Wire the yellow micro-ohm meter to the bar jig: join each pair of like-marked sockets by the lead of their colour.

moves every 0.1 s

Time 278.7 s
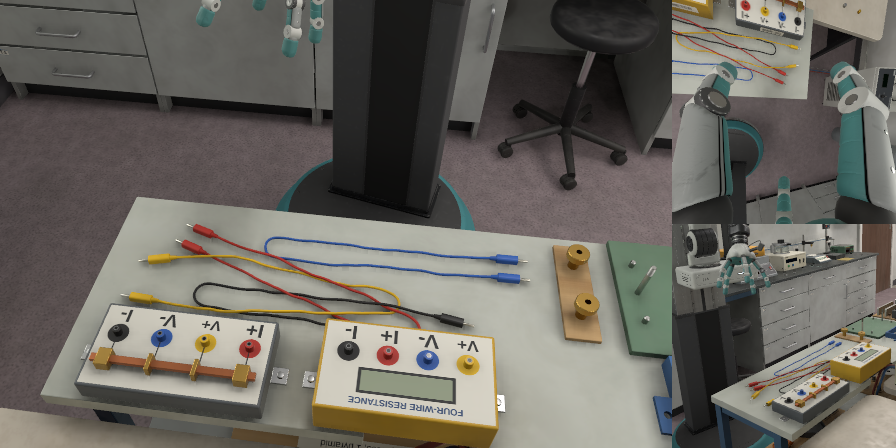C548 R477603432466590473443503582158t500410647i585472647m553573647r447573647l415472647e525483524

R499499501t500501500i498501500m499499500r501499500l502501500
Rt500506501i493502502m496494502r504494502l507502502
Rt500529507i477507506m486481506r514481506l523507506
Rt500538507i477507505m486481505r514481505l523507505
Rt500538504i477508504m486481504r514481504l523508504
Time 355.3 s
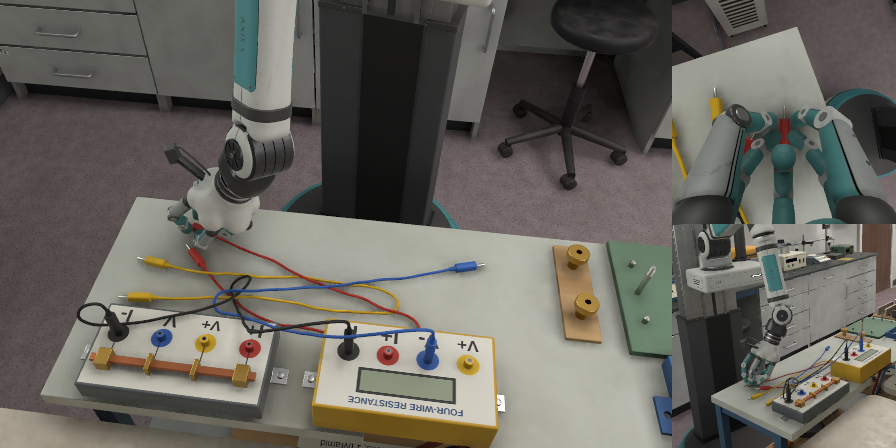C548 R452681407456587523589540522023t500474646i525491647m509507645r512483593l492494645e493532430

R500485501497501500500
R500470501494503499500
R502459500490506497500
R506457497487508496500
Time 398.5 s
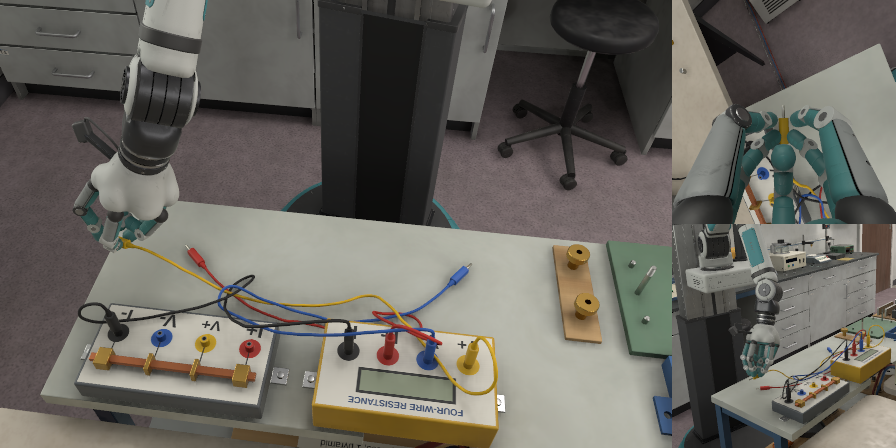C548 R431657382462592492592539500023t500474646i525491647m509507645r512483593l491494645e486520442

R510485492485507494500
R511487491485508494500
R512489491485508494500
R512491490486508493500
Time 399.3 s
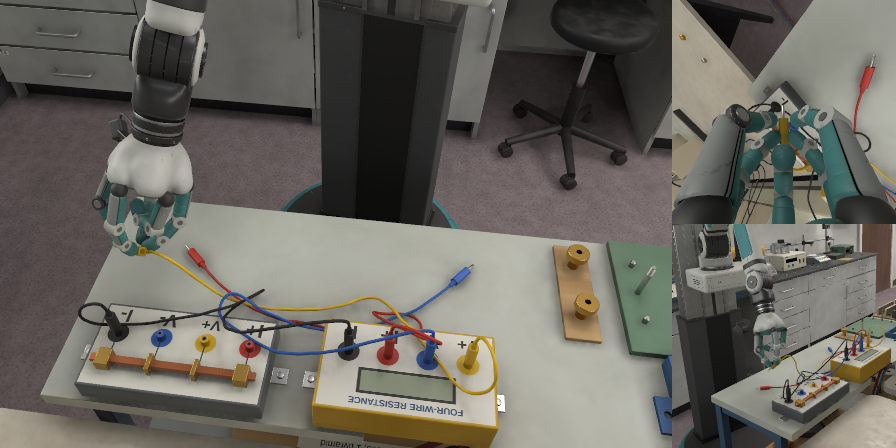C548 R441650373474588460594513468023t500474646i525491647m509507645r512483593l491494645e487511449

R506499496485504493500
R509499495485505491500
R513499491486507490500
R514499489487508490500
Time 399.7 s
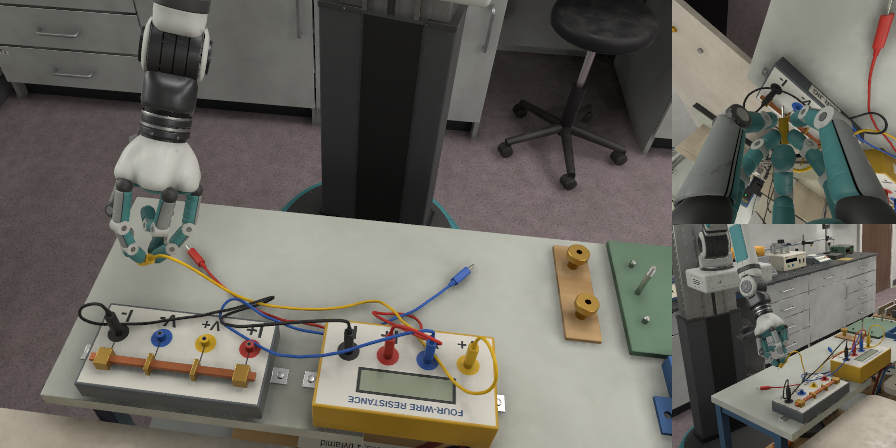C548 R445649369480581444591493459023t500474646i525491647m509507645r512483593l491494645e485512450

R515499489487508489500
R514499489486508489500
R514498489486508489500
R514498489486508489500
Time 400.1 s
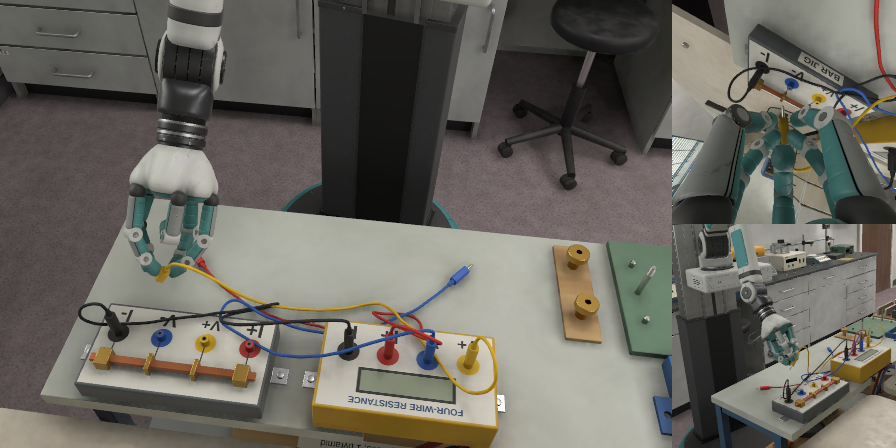C548 R451649363485571431582470452023t500474646i525491647m509507645r512483593l491494645e485514448

R514497489486508489500
R513497489486507489500
R513497489486506489500
R512500490486506489500
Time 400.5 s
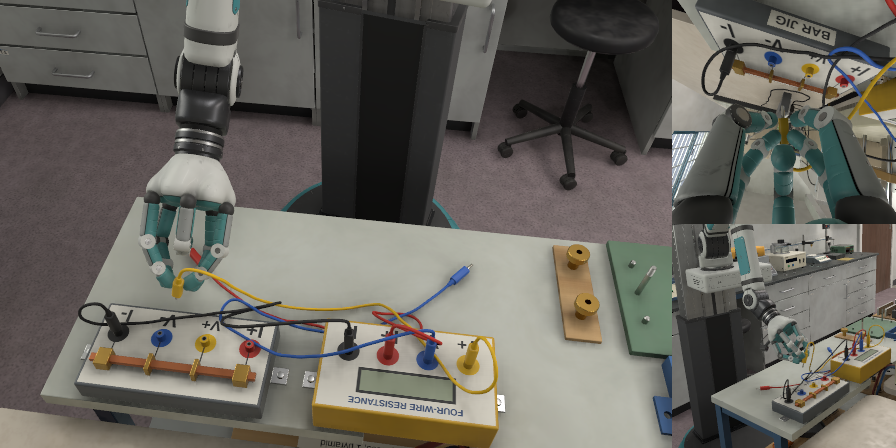C548 R457647357488558419571448452023t500474646i525491647m509507645r512483593l491494645e485517444

R512505491487506488500
R509513493489506489500
R506521496491505490500
R503523499494504493500
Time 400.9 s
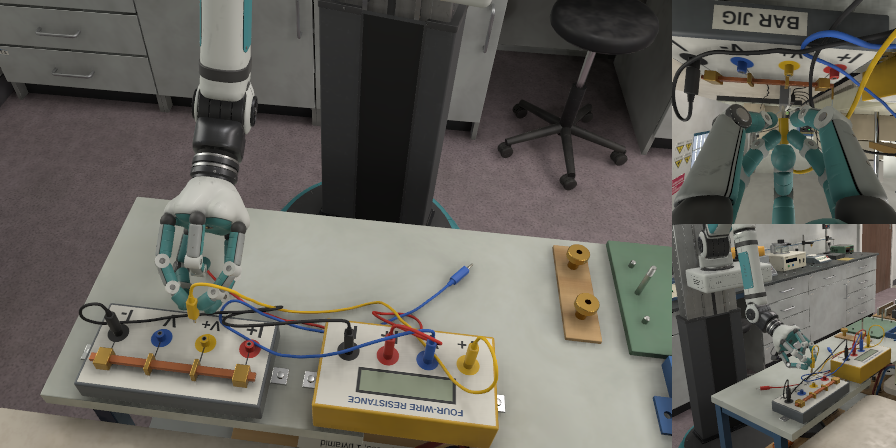C548 R461654354489547413557431455023t500474646i525491647m509507645r512483593l491494645e483526438

R500520501496503495500
R500512501498502497500
R500504502
hold
hold
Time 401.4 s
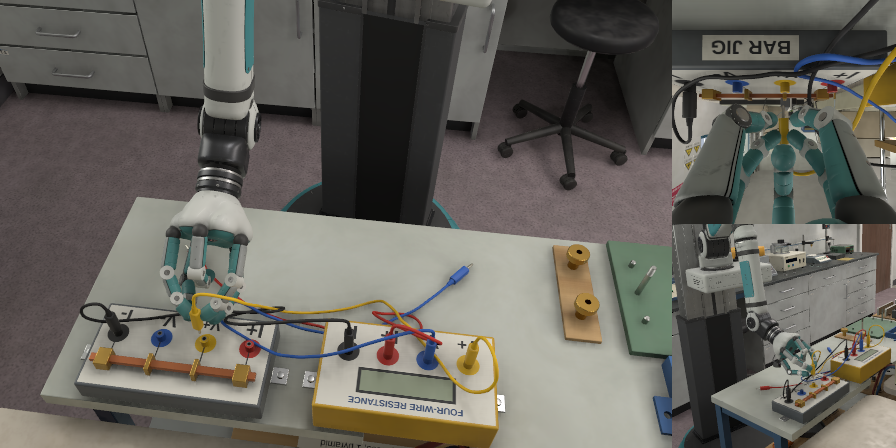C548 R461659354489546412554428456023t500474646i525491647m509507645r512483593l491494645e482532435

hold
R500500501
R500502501
R501504502
R501505502
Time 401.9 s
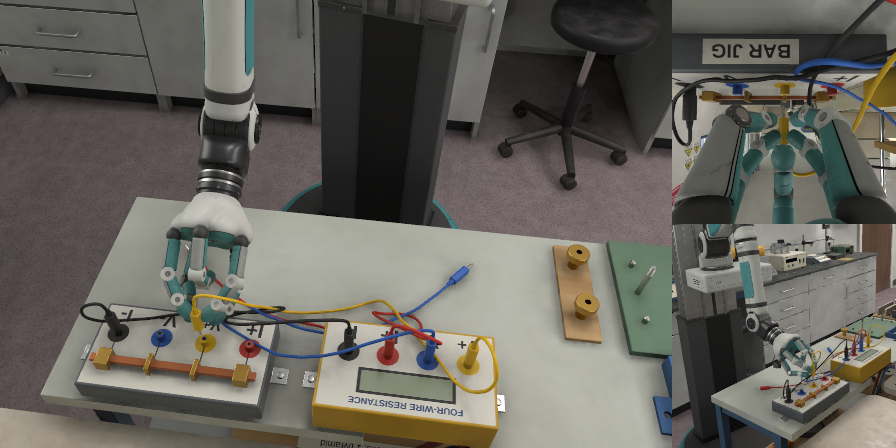C548 R461660355489546412554428456023t500474646i525491647m509507645r512483593l491494645e482533435

R501505502
R501505502
R500504501
R500503501
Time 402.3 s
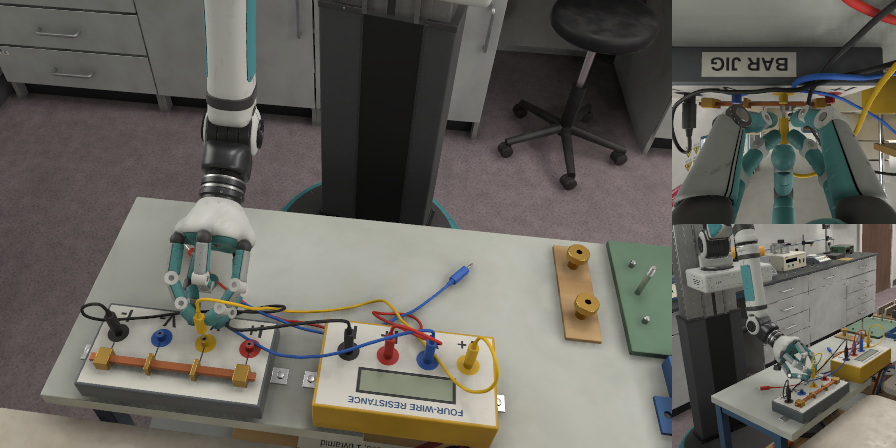C548 R461662355489546412554428456023t500474646i525491647m509507645r512483593l491494645e481535434

R499504501
R499505501
R499505501
R500505502
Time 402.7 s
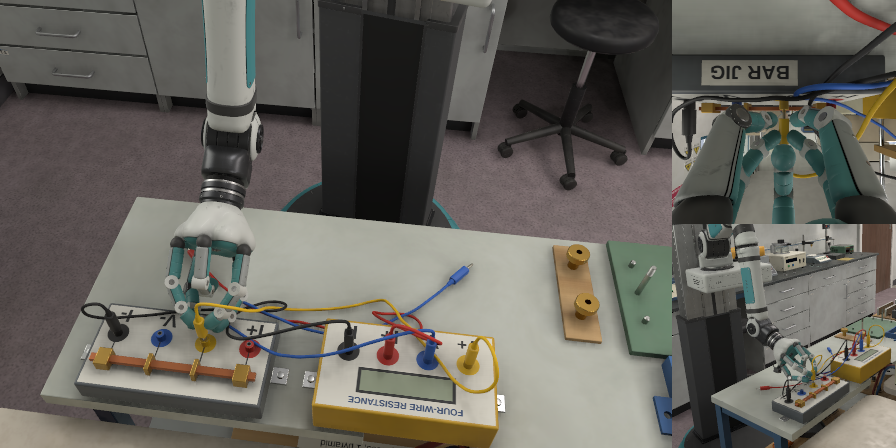C548 R461664355489546412554428456023t500474646i525492647m508508645r512483593l491495645e481537433

R500505502
R500506502
R500505502
R500504502
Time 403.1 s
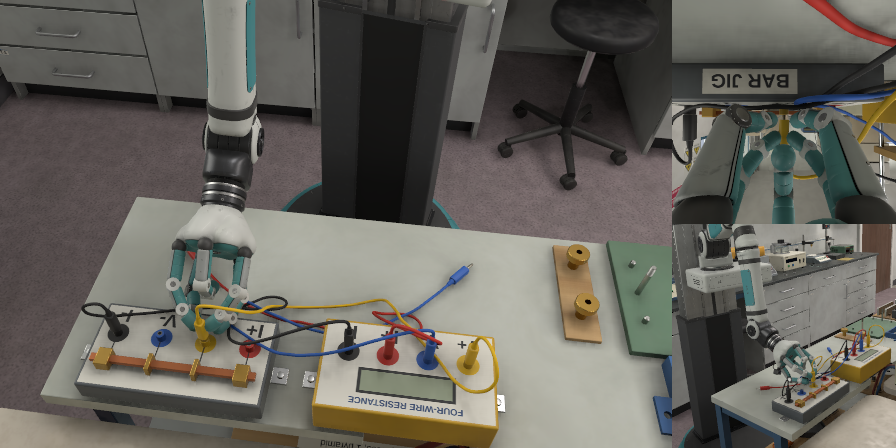C548 R461666355489545412554428456023t500474646i524493646m507509645r512483593l490496645e480539433

R500504502
hold
hold
Rm496495495l505503496
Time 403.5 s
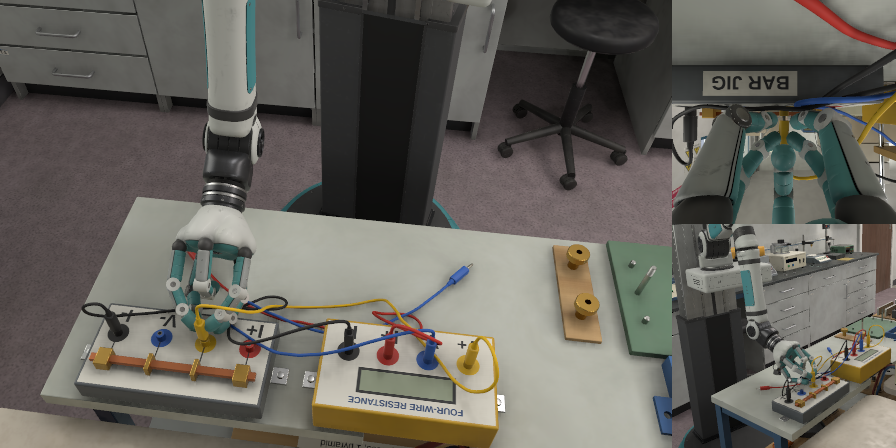C548 R461666355489545412554428456023t500474646i523494646m506509646r512483593l489497645e480539433

Rm506508500l491497500
hold
Rm507507500l491496500
Rm506507500l492497500
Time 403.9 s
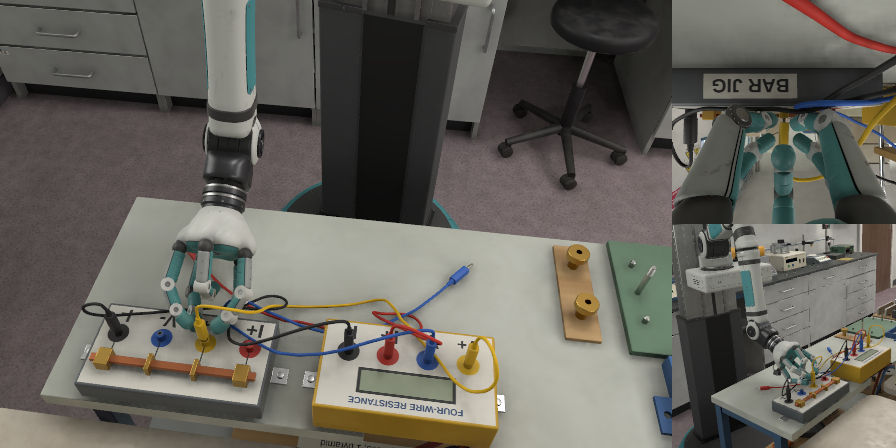C548 R461667355489546412553428456029t500474646i522495646m512516645r512483593l481494645e480539433

Rm502502501l497499501
Rm499500501l500500501
hold
Rm498498501l502501501
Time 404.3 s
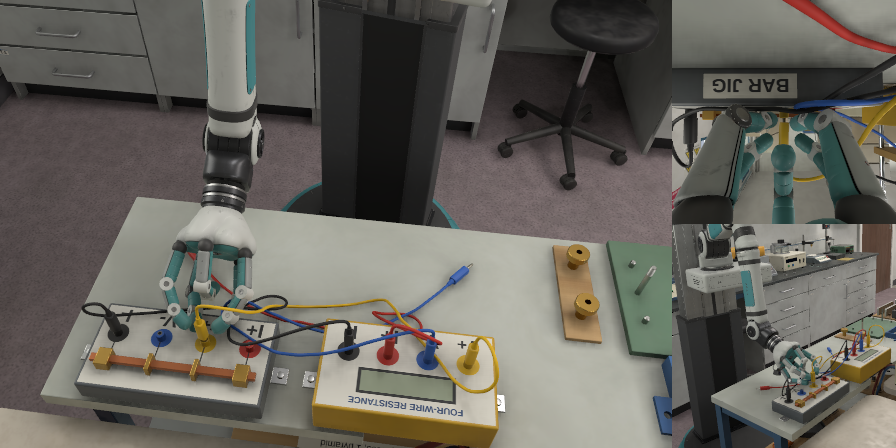C548 R461667355489546412553428456030t500474646i522495646m512517646r512483593l479493646e480539433

hold
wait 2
R499494499501500500500
R499488498502500500500
R499486498502500500500
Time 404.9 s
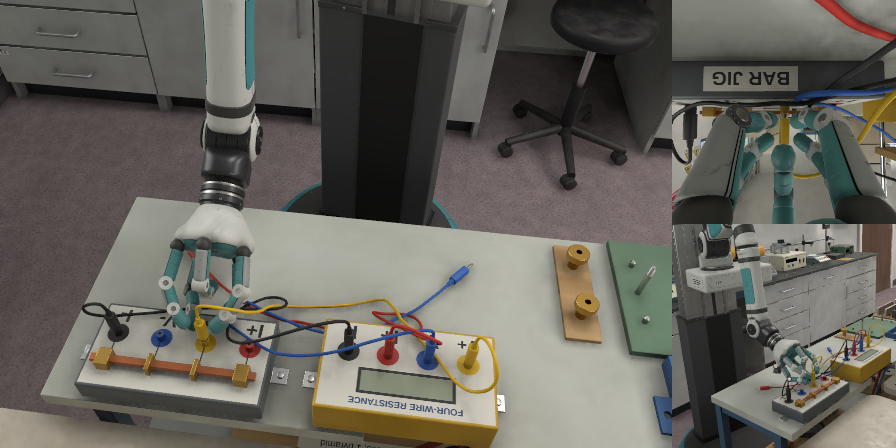C548 R461665355489547413553429455029t500474646i524492647m512517647r512483593l480494647e481537434

R499487498502500500500
R500492499
hold
hold
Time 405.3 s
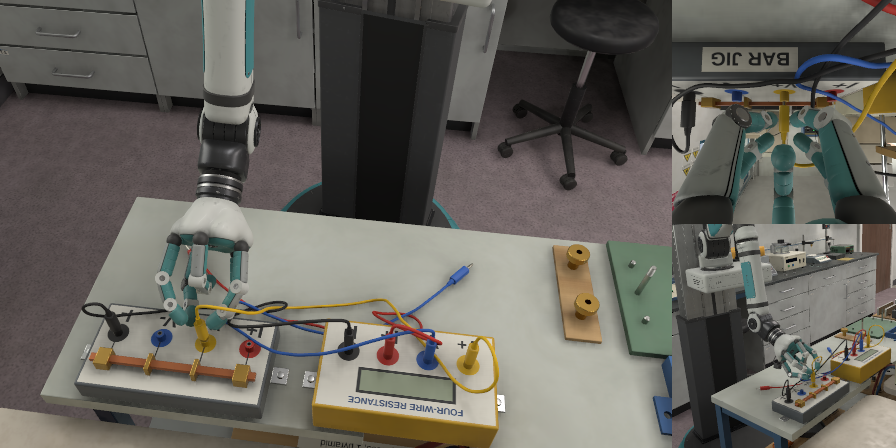C548 R461661354489549414553429453029t500474646i525492647m512517647r512483593l480494647e482533435

R500498501
hold
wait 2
Rm493490497l512504497
Rm489485491l517505491
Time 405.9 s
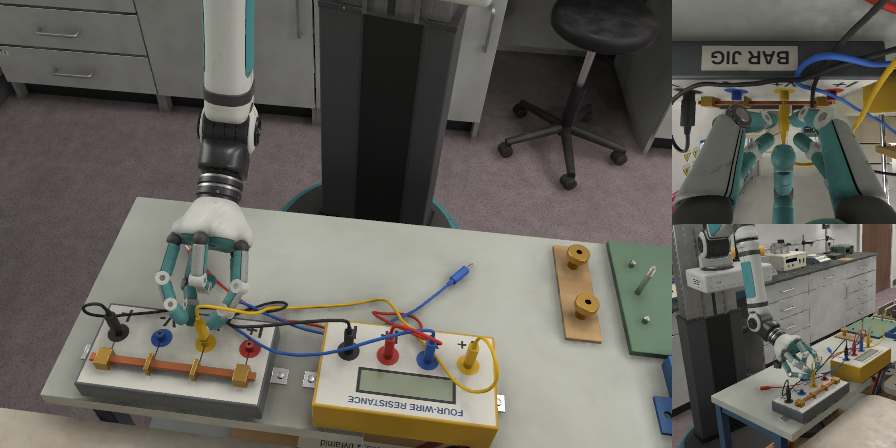C548 R461661354489549414553429453028t500474646i525492647m511515646r512483593l482494646e482533435

Rm489485491l517506491
Rm490486489l517505489
Rm489486487l516506488
Rl516507487
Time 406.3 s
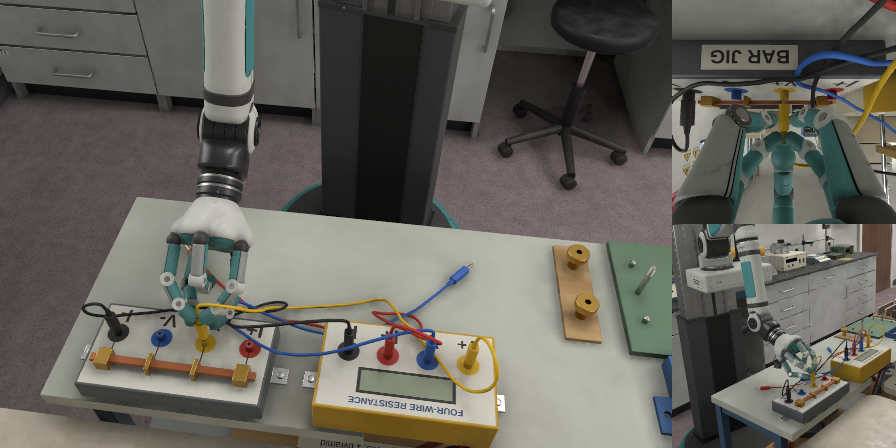C548 R461661354489549413553429453021t500474646i525492647m506506642r512483593l492496642e482533435

Rm488487487
hold
hold
R500503502
R500506503
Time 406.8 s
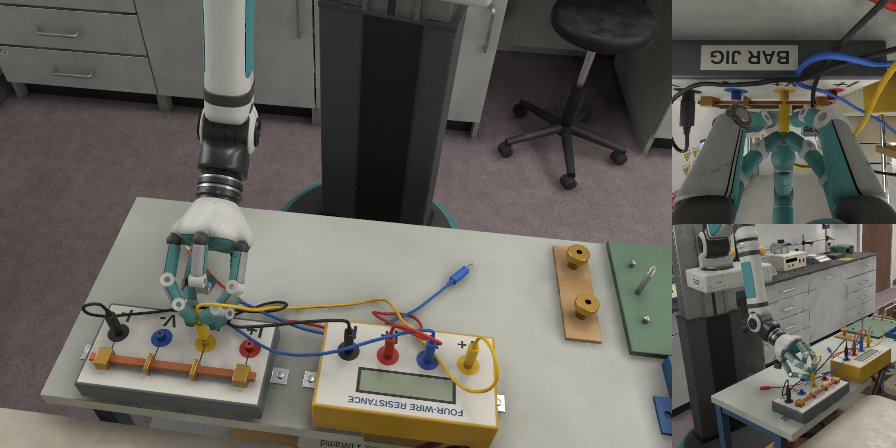C548 R461661354489548413553429454021t500474646i525492647m505506642r512483593l492497642e482533435

R500510504
R500514504
R500516504
R500517504
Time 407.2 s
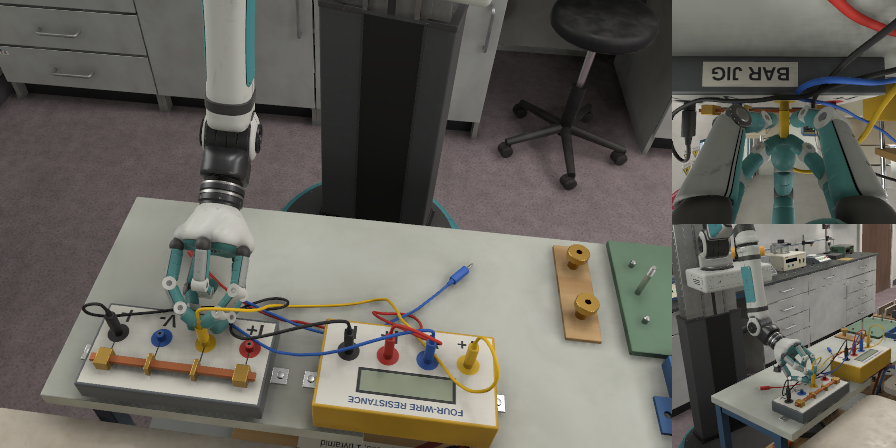C548 R461665354489548413554429454023t500474646i525492647m502510642r512483593l489501642e481537434

R500514504
hold
R500503501
R500494499
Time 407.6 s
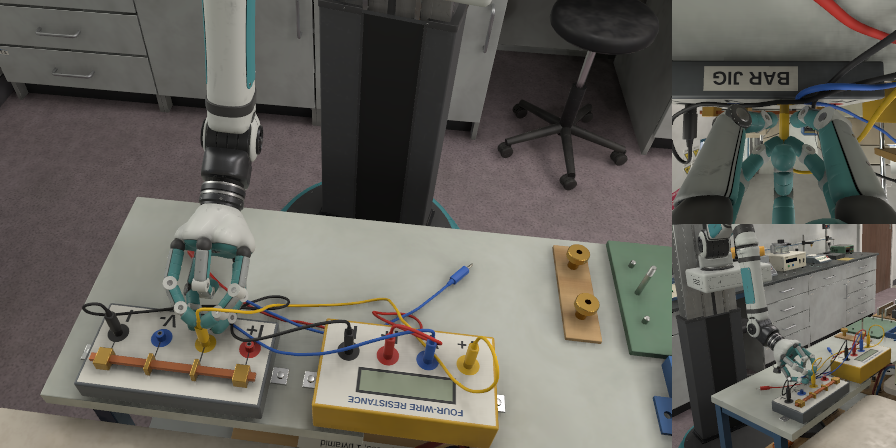C548 R461665355489548413553429454023t500474646i525492647m502511642r512483593l489501642e481538433

R500489498
R499488498
R499491500
hold
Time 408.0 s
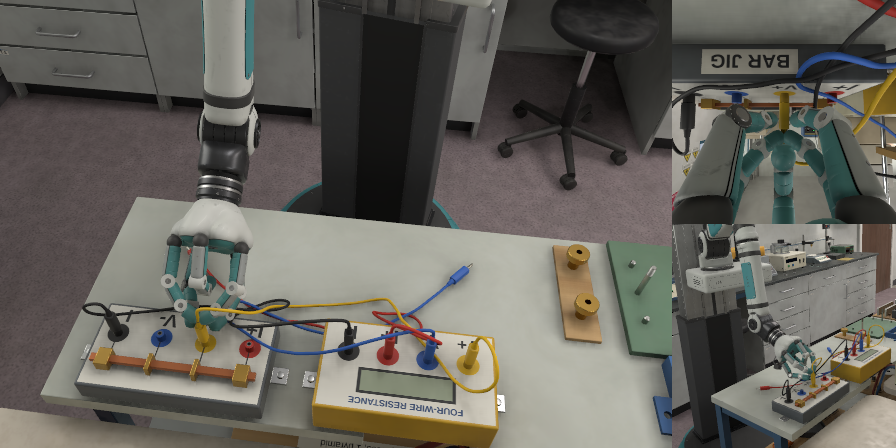C548 R461662354489549414553429453020t500474646i525492647m506502641r512483593l495495640e482534435

R500497501
hold
hold
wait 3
Rm506508501l491497501
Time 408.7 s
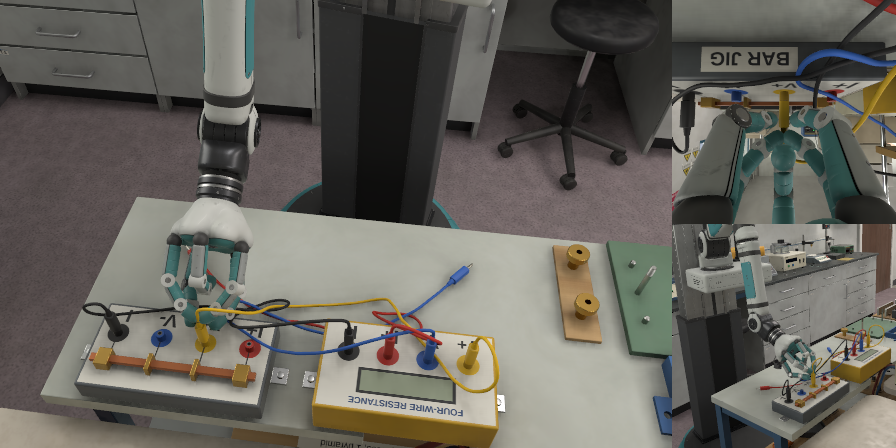C548 R461661354489549414553429453020t500474646i525492647m506502640r512483593l495495640e482533435

hold
Rm506508500l491497500
Rm507511504l487497504
Rm502507505l493500505
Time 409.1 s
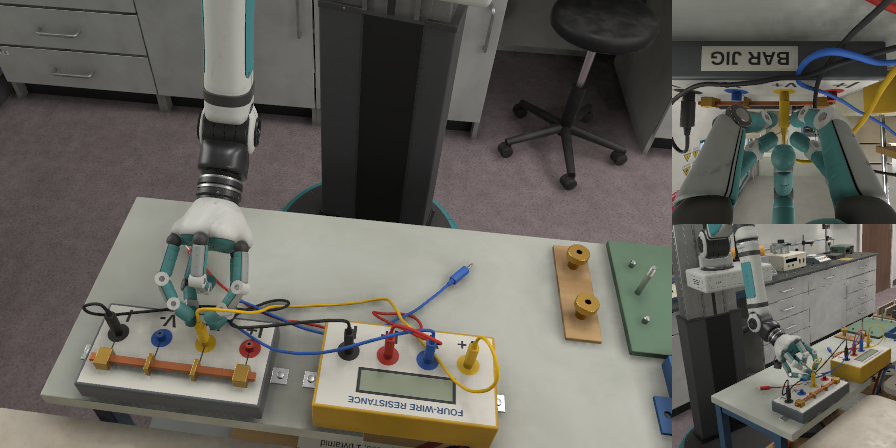C548 R461661354489549413553429453026t500474646i525492647m512510641r512483593l486492641e482533435

Rm499504504l498502504
Rm498501503l501503503
hold
hold
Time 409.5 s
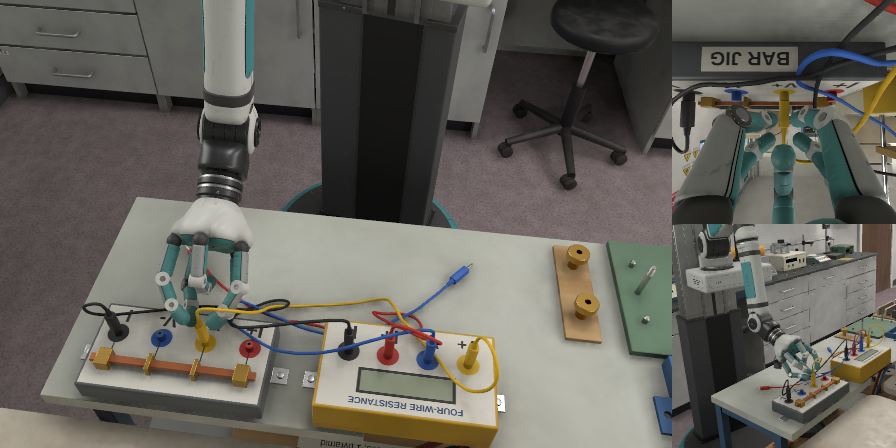C548 R461661354489549413553429453028t500474646i525492647m512515646r512483593l483494646e482533435

Rm499500501l500500501
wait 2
R501491513503501500500
R503482526506501501500
R502474533510499503500
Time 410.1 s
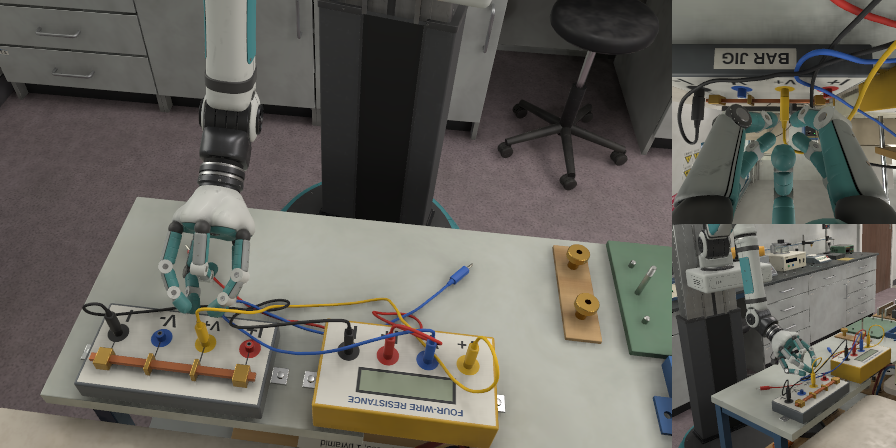C548 R462658359488553416553432450028t500474646i525492647m511515647r512483593l482494647e483527438

R500473533514497505500
R498474526516496508500
R496478519516495509500
R495482514516494509500
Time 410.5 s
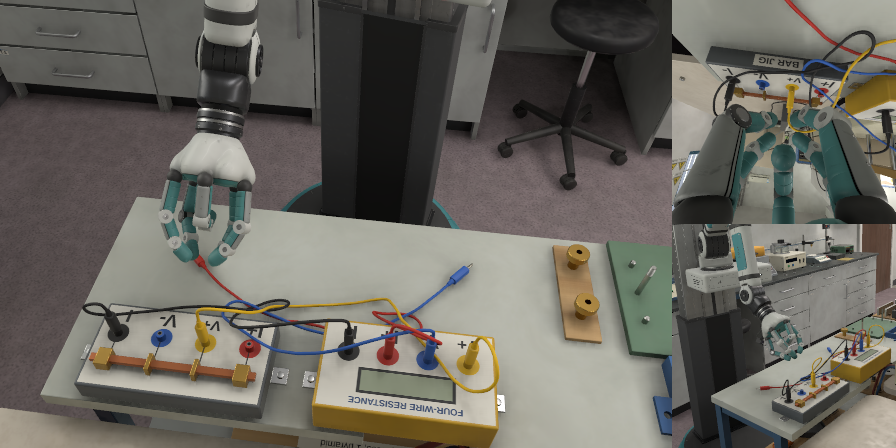C548 R461648370486568428562450440028t500474646i525492647m511515647r512483593l482494647e488511449

R494485513516493509500
R494488513516493509500
R494491513516493509500
R494494513517493508500
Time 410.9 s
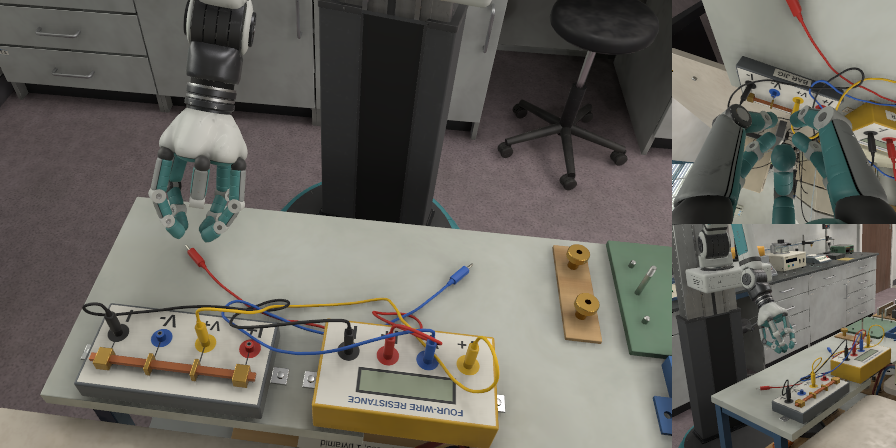C548 R458644376482581444574473438028t500474646i525492647m511515647r512483593l482494647e493504455

R494496512517494507500
R495497508518495507500
R497499507518496505500
R497501508518495504500
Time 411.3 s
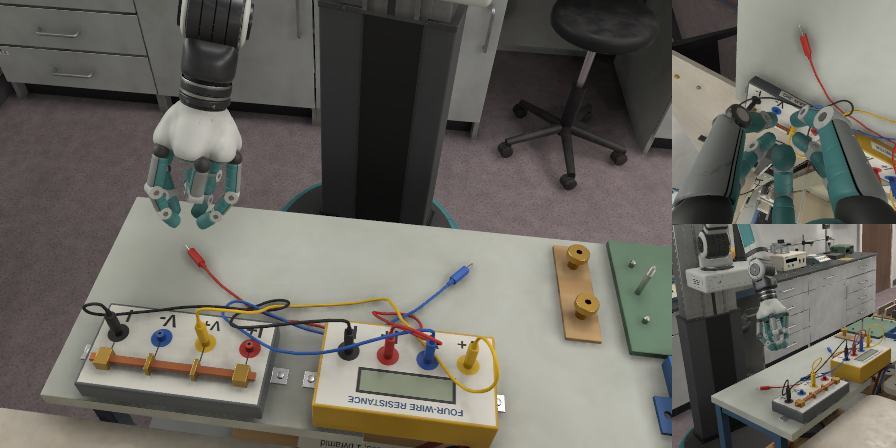C548 R456643381478591465580497440028t500474646i525492647m511515647r512483593l482494647e496502455

R495504511518493504500
R494506512518493505500
R494509512518493504500
R495511511518494503500
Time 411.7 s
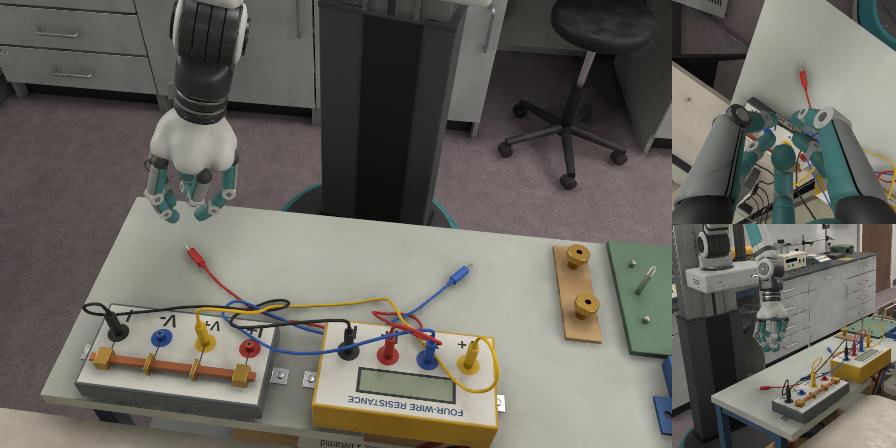C548 R454646386475596488585516451028t500474646i525492647m511515647r512483593l482494647e496506451

R495513510519494503500
R496515510519495503500
R496518510519495502500
R496521509518495501500
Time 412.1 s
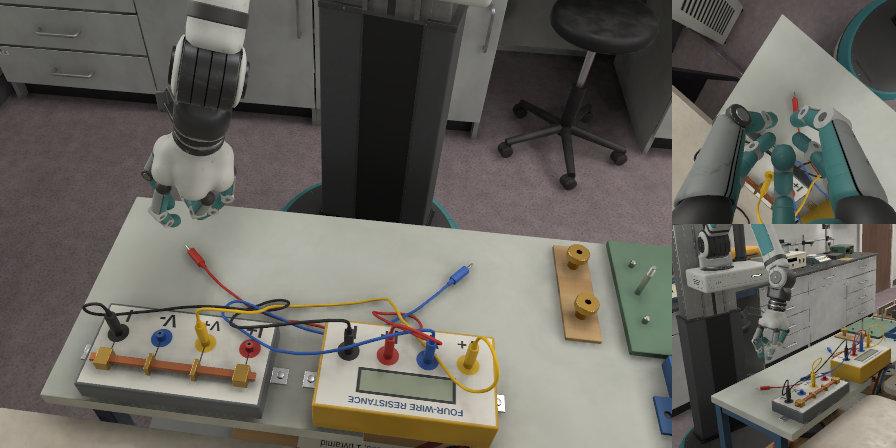C548 R452653390471595513588531465028t500474646i525492647m511515647r512483593l482494647e494514442

R497524507518495501500
R498528505517496501500
R498530503514497501500
R499527502510497500500
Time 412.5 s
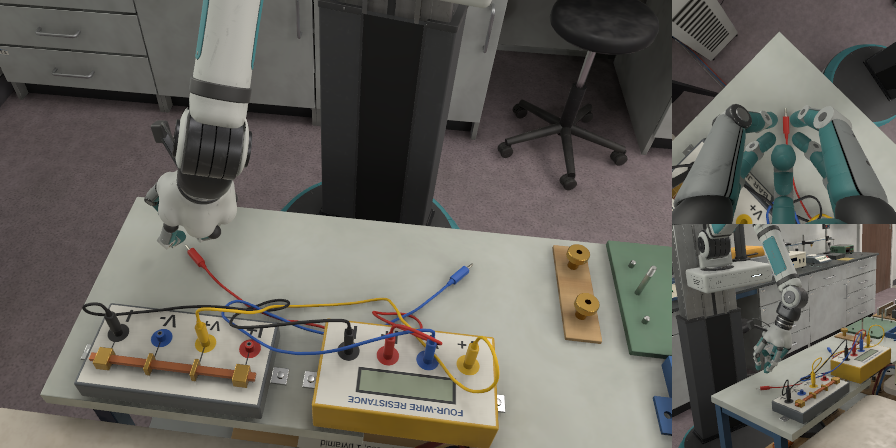C548 R451665393469589534589539479028t500474646i525492647m511515647r512483593l482494647e493530432

R500521501507498500500
R500511501
hold
hold
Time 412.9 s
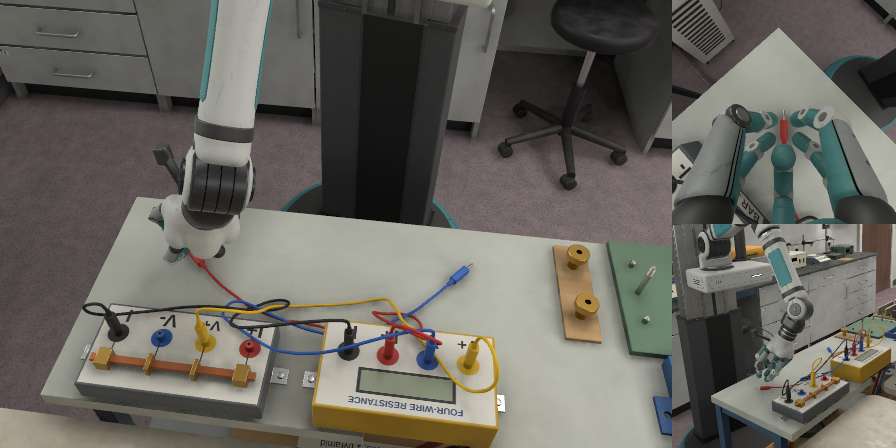C548 R451671393469586539590540483028t500474646i525492647m511515647r512483593l482494647e492536429

R499507502
R499515502500499500500
R499518502
R499516501
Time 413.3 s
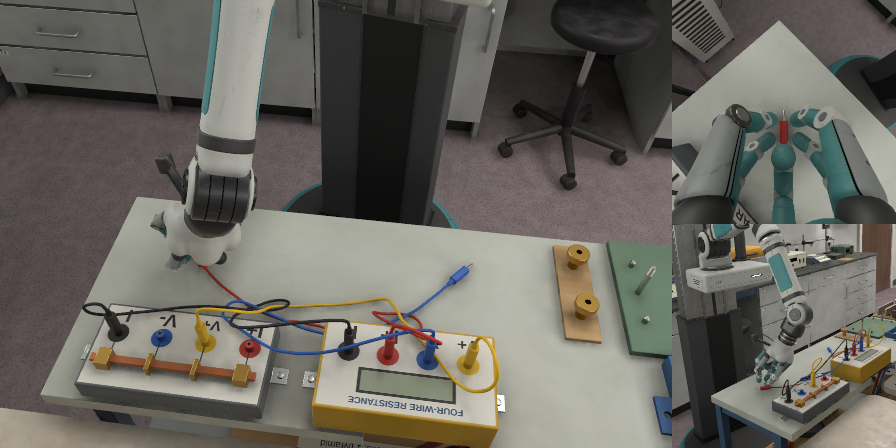C548 R451676393468586539590540484028t500474646i525492647m511515647r512483593l482494647e492540427

R499514502499500500500
R499511502
R499505501
hold
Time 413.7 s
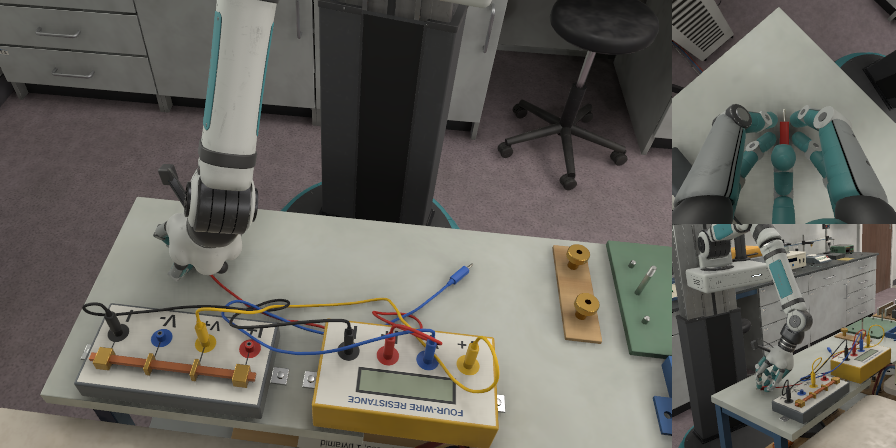C548 R451680394468587538590540483028t500474646i525492647m511514646r512483593l483494646e491544426

Rl499501501
Rm498502501
Rm492493499l509505499
Rm489488494l515506493
Rm491490494l513506493
Rm494496496l508505495
